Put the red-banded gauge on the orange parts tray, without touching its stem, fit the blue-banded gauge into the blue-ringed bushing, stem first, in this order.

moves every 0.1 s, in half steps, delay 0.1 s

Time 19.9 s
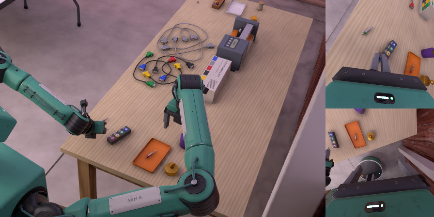C543 R539772512500600499584499446110e542730421 L466835574540573555592468477008e364763578

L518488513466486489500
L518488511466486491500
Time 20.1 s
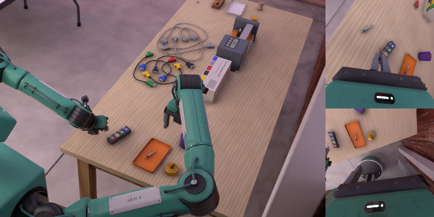C543 R539772512500600499584499446110e542730421 L468834576540578547591462486008e362763579

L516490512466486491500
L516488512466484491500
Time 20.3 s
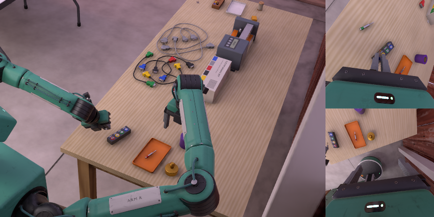C543 R539772512500600499584499446110e542730421 L471833577540582540591458496008e361764579

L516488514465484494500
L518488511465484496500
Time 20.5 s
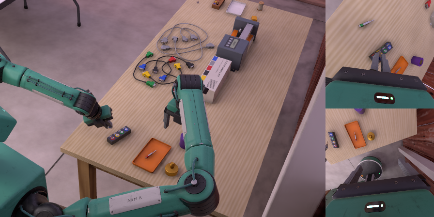C543 R539772512500600499584499446110e542730421 L472833579540586531589455507008e361765579

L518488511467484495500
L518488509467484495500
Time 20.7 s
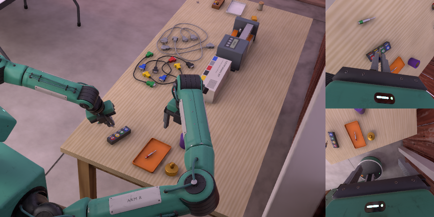C543 R539772512500600499584499446110e542730421 L475831580540589523588456517008e361766579

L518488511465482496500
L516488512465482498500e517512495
